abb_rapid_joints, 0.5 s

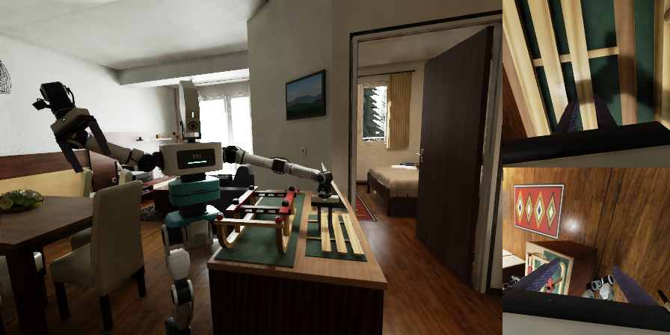R joints -5 115 32 80 -49 100 -129, 407 -435 445, 26 32 -91, -60 -69 -42, 128. L joints 69 46 -67 41 -105 84 128, 560 506 24, 0 0 -100, -70 -71 0, 35. Torso joints 388. Base. Camera 1359 -335 504, -87 47 -14, 48 87 -5
T_ROB_R: MoveAbsJ [-4.7,114.9,31.9,80.0,-49.1,100.5,-129.1], vmax, fine, tool0;
T_ROB_R: g_MoveTo 128.0;
T_ROB_L: MoveAbsJ [68.9,46.1,-66.6,41.3,-105.1,84.1,128.4], vmax, fine, tool0;
T_ROB_L: g_MoveTo 35.3;
Set_torso [388.4];
Set_base [0.0,0.0,0.0];

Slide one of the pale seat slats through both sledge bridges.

T_ROB_L: MoveAbsJ [72.6,52.5,-66.0,52.1,-104.3,91.3,127.3], vmax, fine, tool0;
T_ROB_L: g_MoveTo 0.9;
Set_base [0.0,-0.1,0.0];
